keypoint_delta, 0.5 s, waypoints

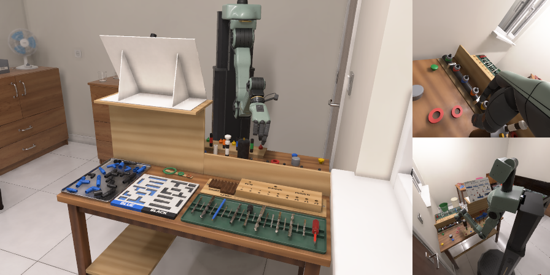R 265 516 1362, 0 100 -3, 2 -3 -100, 20, tips 19 29 149, 20 84 150, 8 52 89, -13 48 79. Base. Camera 642, 1 35 94, 100 -2 0

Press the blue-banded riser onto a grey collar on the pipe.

R421487616496498510507500501t500500500i500500500m500501500r500500500 B500500500
